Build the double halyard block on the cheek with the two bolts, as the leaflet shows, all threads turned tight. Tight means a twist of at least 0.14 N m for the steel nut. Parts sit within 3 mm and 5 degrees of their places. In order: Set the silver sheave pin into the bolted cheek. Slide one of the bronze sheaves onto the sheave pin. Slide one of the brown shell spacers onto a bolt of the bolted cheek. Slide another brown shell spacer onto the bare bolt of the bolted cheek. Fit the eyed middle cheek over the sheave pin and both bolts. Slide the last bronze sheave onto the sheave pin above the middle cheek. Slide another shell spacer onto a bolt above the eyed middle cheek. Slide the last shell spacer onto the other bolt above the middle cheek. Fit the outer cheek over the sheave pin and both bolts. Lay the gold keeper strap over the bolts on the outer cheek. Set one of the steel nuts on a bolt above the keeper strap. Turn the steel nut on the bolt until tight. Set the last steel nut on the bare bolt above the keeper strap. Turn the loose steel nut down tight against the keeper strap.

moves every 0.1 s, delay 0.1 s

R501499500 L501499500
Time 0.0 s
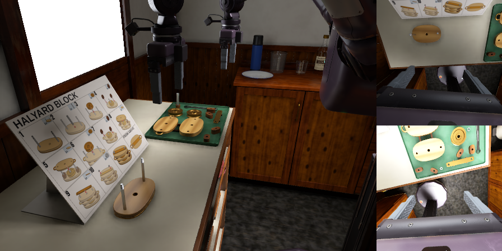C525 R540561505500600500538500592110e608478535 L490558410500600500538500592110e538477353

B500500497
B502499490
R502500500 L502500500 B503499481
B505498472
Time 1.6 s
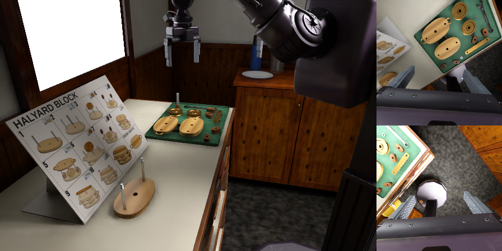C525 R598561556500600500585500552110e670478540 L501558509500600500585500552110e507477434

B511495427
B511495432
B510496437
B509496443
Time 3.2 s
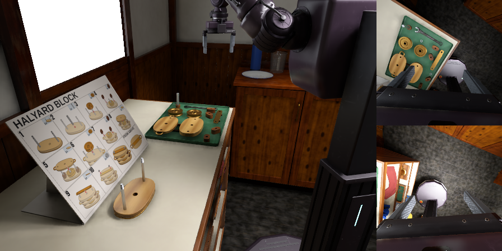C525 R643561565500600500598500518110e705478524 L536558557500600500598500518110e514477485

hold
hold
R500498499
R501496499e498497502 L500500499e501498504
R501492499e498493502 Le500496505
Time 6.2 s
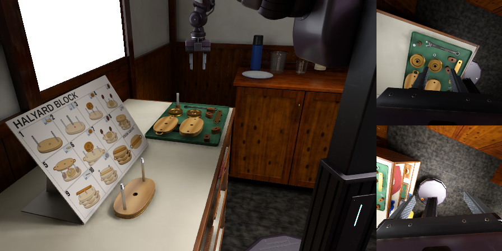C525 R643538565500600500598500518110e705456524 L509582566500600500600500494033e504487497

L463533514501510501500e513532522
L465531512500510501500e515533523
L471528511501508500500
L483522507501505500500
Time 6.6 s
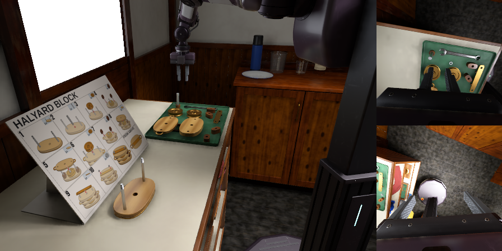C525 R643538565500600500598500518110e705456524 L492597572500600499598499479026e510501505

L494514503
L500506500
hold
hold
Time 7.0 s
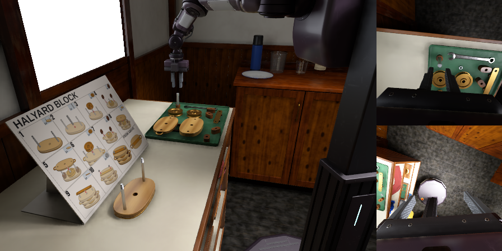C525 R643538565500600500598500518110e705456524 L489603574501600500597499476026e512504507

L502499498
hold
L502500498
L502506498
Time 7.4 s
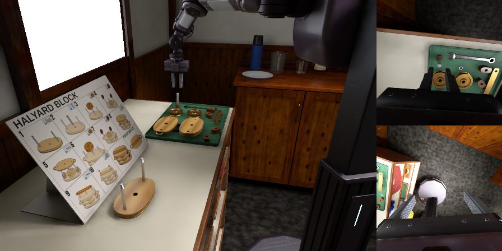C525 R643538565500600500598500518110e705456524 L489603574500600500597500476026e512504507

L502512498
L502517498
L502519498
L502520498
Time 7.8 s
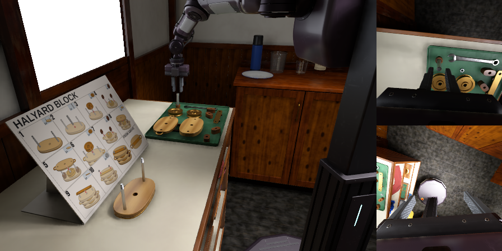C525 R643538565500600500598500518110e705456524 L489611574500600500597500476026e514509509

L502518498
L501514498
L502509498
L502504497
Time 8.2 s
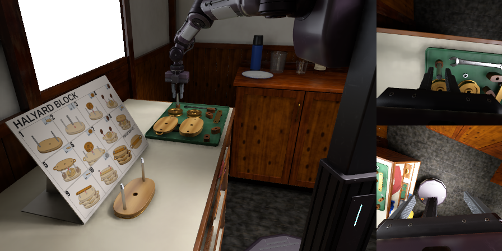C525 R643538565500600500598500518110e705456524 L489617574501600500597500476026e517514510

hold
hold
L501498498500500500474
hold
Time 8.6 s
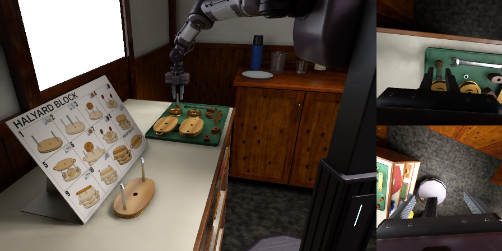C525 R643538565500600500598500518110e705456524 L489618574500600500597500476026e518515511

hold
hold
hold
hold
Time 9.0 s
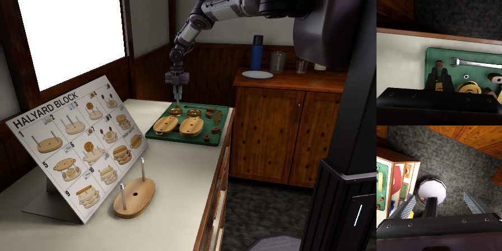C525 R643538565500600500598500518110e705456524 L489618574500600500597500476011e518515511

hold
L502494497
L502488497
L501482497
L501478497
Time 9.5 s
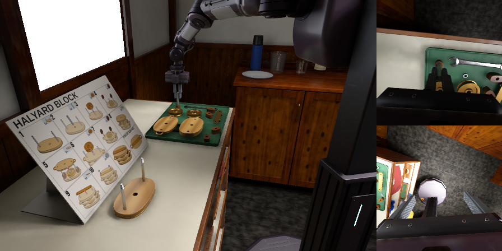C525 R643538565500600500598500518110e705456524 L489615574500600500597500476011e515512509

L502479498
L502484498
L502491498
hold
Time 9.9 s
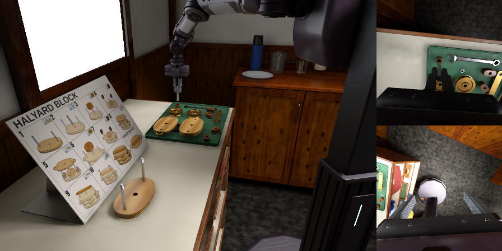C525 R643538565500600500598500518110e705456524 L489608574501600500597500476011e513507508

hold
hold
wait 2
L502498497
L503497496
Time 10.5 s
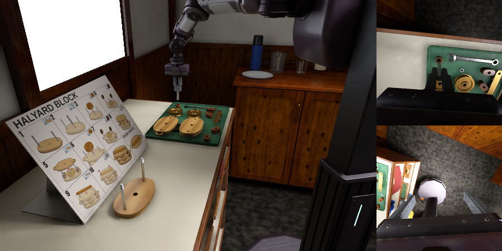C525 R643538565500600500598500518110e705456524 L489608574501600500597499476011e513507508

L502497496
hold
L502498498
hold
L501498497
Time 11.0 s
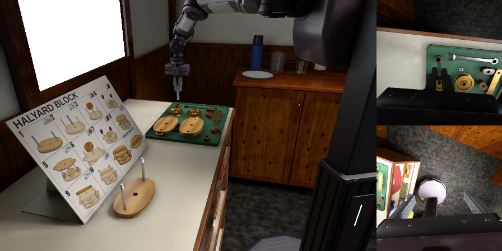C525 R643538565500600500598500518110e705456524 L490608573501600500597499476011e512507507

L500497489
L498496477
L495495462
L494494451
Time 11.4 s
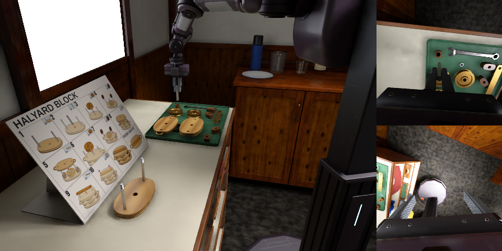C525 R643539565500600500598500518110e705456524 L489607567500600500597500476011e507505502

L494492446
L494492445500500500500e476491452
L494493446e481494452
L494494446e487497452
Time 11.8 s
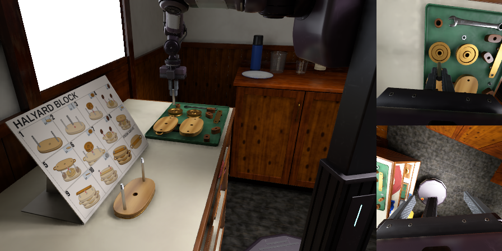C525 R642538565500600500598500518110e705456524 L485604541500600501597500476011e491500474

L494493446
L494493446
L493493445
L493493445
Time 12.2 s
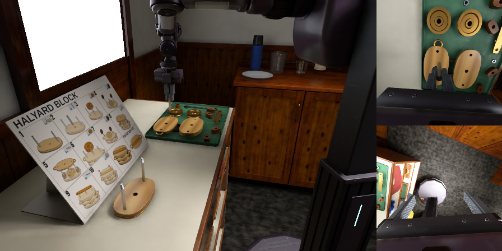C525 R643538565500600500598500518110e705456524 L482601517500600501597500476011e488502449

L494493446
L494494446
L494494446e514501454
L494494446e516489457
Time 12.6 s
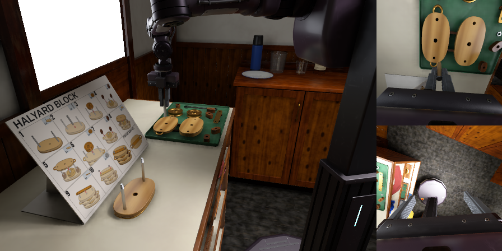C525 R643538565500600500598500518110e705456524 L478599493500600501597500476011e494506425

L494493446e518484461
L493492447e522485462
L493493446
L494494446e524484470
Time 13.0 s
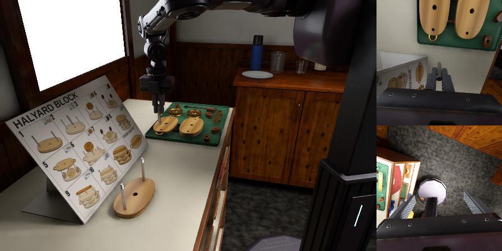C525 R643538565500600500598500518110e705456524 L475596472500600500597500476011e501501411

L494493447e524481474
L493493447e525484476
L493493446e526488478
L493494445e525490481
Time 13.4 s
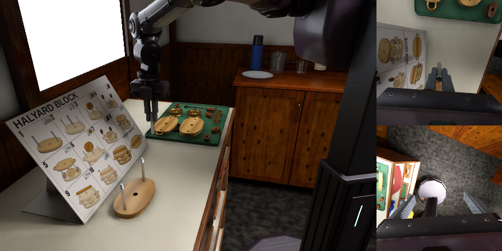C525 R643539565500600500598500518110e704456524 L472593446500600500597500476011e516492395

L493494446e523490484
L494494446e521491487
L494495446e519489490
L494497446e512482497
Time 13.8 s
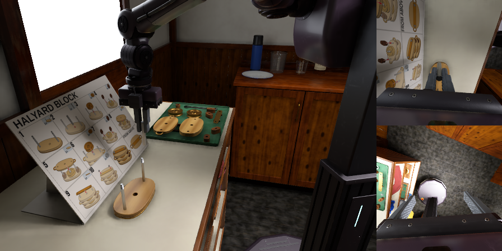C525 R643538565500600500598500518110e704456524 L468591422500600501597500476011e526488389

L493498446e507482500
L493499449e502482504
L496509462e493485509
L498520478e488498508
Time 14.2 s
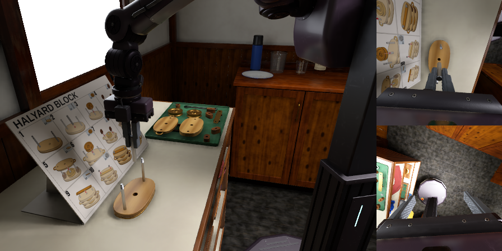C525 R643538565500600500598500518110e704456525 L465593401501600501597500476011e526480391

L499527491e488511504
L501530498
L502528500
L502523499
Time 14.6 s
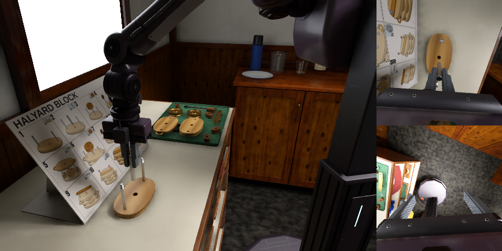C525 R642538565500600500598500518110e704456525 L465605399500600500597500476011e521486392

L501513499
hold
hold
hold
hold
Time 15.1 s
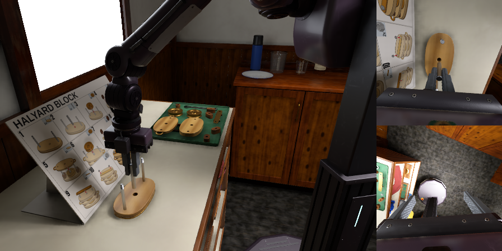C525 R643538565500600500598500518110e704456524 L465609399500600500597500476011e520488393

L501500500
hold
hold
L501499500
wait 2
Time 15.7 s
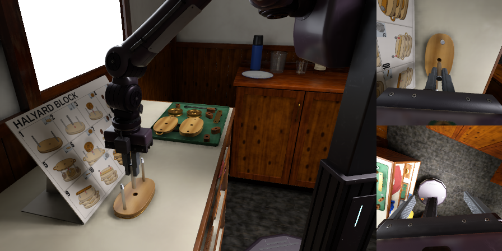C525 R643538565500600500598500518110e704456524 L465609399500600500597500476011e520488393

L502505500
L502511501
L501512501
L501510500
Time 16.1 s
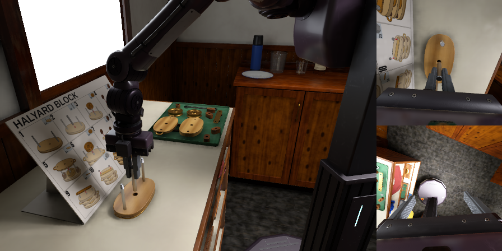C525 R643538565500600500598500518110e704456524 L465613400500600500597500476011e519491393

L501508500
L501507499
L501507499
L501507500
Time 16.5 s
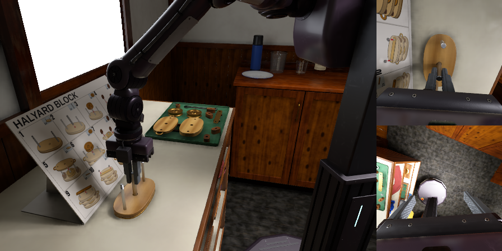C525 R643538565500600500598500518110e704456524 L465617400500600500597500476011e518493394

L501504500
hold
hold
L501499499
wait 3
L501499499500500500510
hold
hold
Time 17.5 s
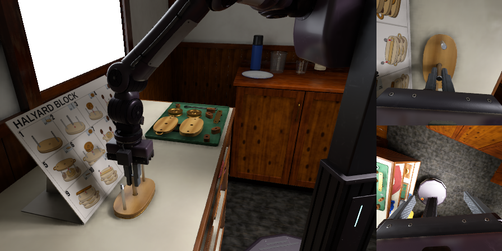C525 R643538565500600500598500518110e704456524 L465618400500600500597500476011e517494394

hold
hold
hold
L501496500
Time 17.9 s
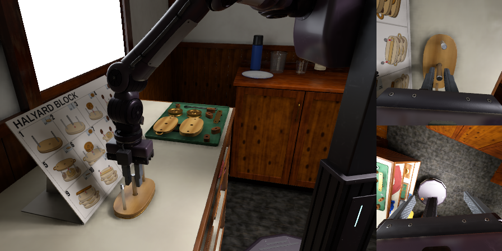C525 R643538565500600500598500518110e704456524 L465618400500600500597500476021e517494394

L501486499
L502474499
L503460501
L505458510500501500500
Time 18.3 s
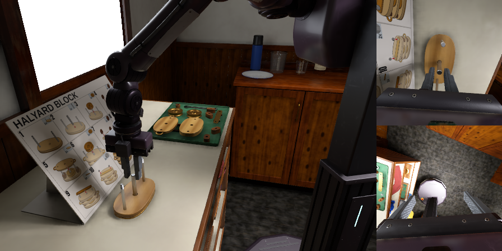C525 R642538565500600500598500518110e704456524 L465610400500600500597500476021e519490393

L510473528500502500500
L514490543501502500500
L516500549501503500500e492493508
L516504550500503500540
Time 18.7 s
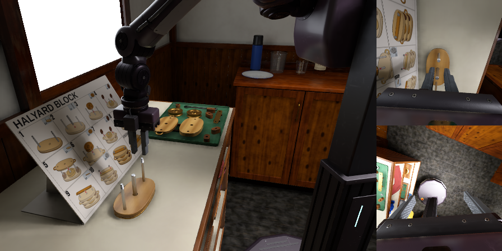C525 R643538565500600500598500518110e704456525 L470600417500600500596500473021e521480394

L517506551500503500540
L517505551500502500540
L518504550500502500540
L517504550501503500540e481513514
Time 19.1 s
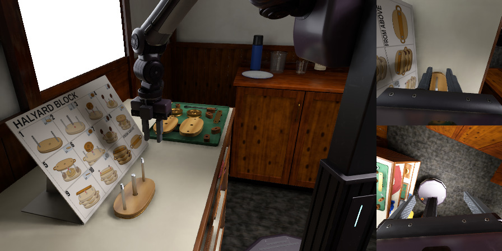C525 R643538565500600500598500518110e704456525 L477603440500600500595500470045e514483399

L517505550501503500537e480516515
L517505551500503500500e477516520
L517504550500503500500e475516526
L516504551500502500500e475516528
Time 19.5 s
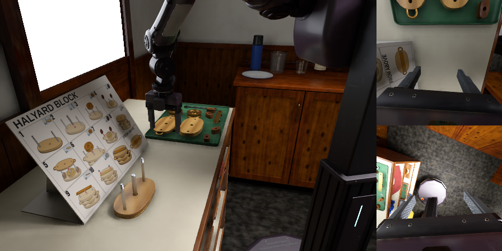C525 R643538565500600500598500518110e704456524 L484605462500600500594500465082e505489408

L517504551500502500500e475517533
L517504550500503500500e477518536
L517504550500503500500e478517542
L517505550500503500500e481516544
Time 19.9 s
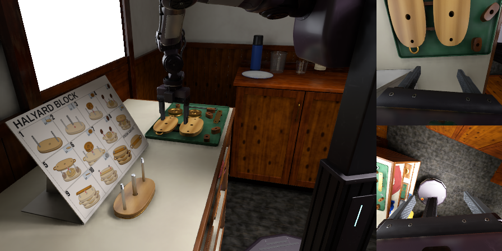C525 R643538565500600500598500518110e705456524 L491608485500600500592500462082e495497423

L517505551501503500500
L517504549500502500500
L516503550500502500500
L516504550500503500500
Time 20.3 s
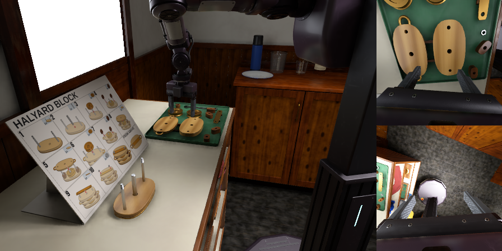C525 R643538565500600500598500518110e705456524 L497610505500600500591500459082e490502439

L517504551501503500500
L517504550501503501500
L517504550500503501500e507510552
L517504548500503500500e511509552
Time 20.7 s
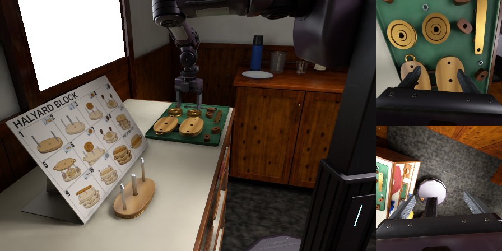C525 R643538565500600500598500518110e705456524 L505613530500600500589500454082e490510466

L515504545e513507545
L512506535501501500500
L507508520
L504509507500501500500
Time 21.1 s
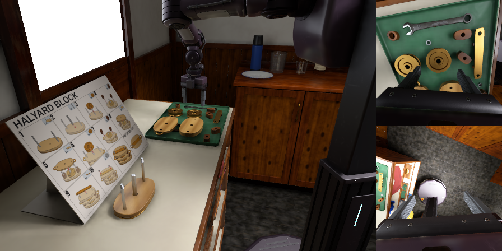C525 R643539565500600500598500518110e705456524 L509616546500600500588500452082e495513481

hold
L501500499
hold
hold
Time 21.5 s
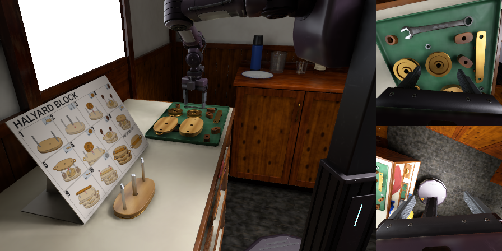C525 R643538565500600500598500518110e705456524 L510617547501600500588500452082e495513482

L500507499
L500516499
L500521499
L500521499
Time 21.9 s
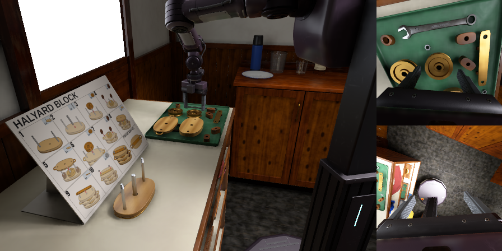C525 R643538565500600500598500518110e705456524 L509623547501600500588499452082e497516484

L501517499
L501512499
L501506499
hold
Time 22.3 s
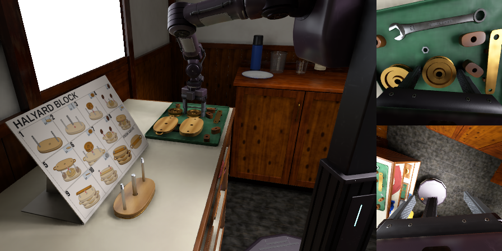C525 R643538565500600500598500518110e705456524 L509629547501600500588499452082e498519485

hold
L501499499501500501460
L501499499500500501460
L501499499500500500460
hold
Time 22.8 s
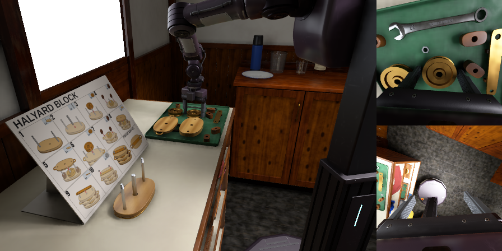C525 R643538565500600500598500518110e705456524 L509630547500600500588500452082e498519485

hold
L501499499500500500460
L501498499500500500490
L501494499500500500490
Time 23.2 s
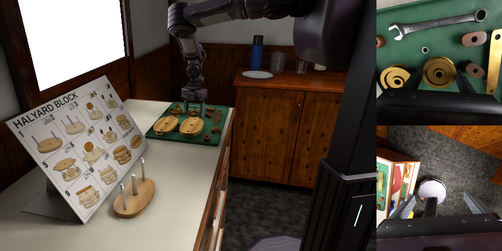C525 R643538565500600500598500518110e705456524 L509630547500600500587500452070e498519485

L501488499500500500490
L501481499
L502476499
L501477499
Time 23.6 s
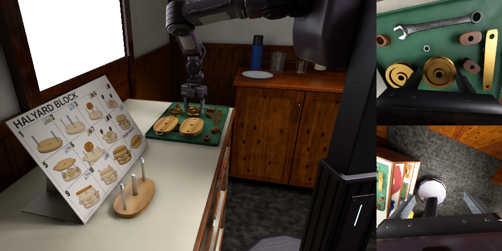C525 R643538565500600500598500518110e705456524 L509623547500600500587500452070e496516483

L501483499
L501491499
hold
hold
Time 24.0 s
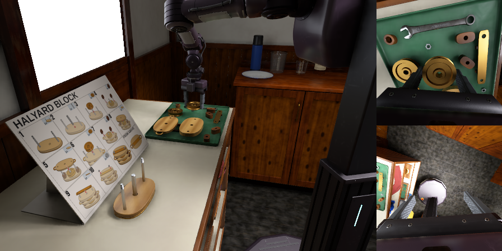C525 R643538565500600500598500518110e705456524 L509619547500600500587500452070e496515482

hold
L499496489
L495494478
L491492465
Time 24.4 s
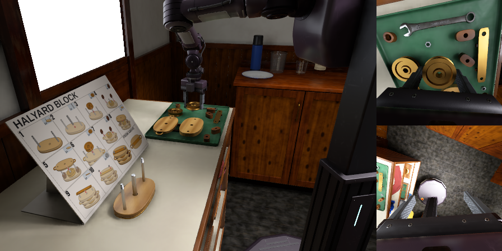C525 R643539565500600500598500518110e705456524 L508618542500600500587500452070e494514478

L488491455
L486491449
L486491449
L486491450
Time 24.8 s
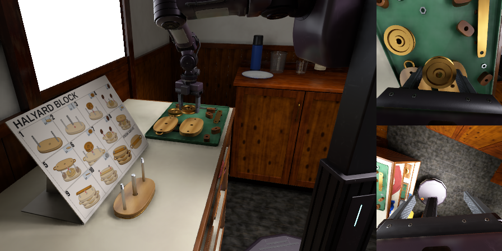C525 R642538565500600500598500518110e705456524 L501615521500600501588500452070e489509458

L487491451
L487491451
L486491450
L486491449
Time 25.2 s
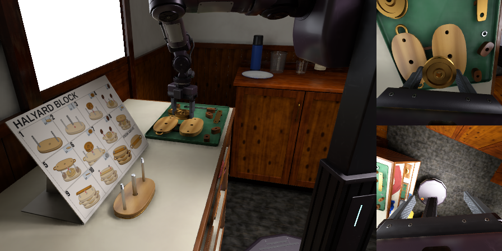C525 R643538565500600500598500518110e705456524 L495612500500600500587500452070e490501438

L486491449e512486458
L486491449e516487458
L486491450e518486462
L487491449e520484465
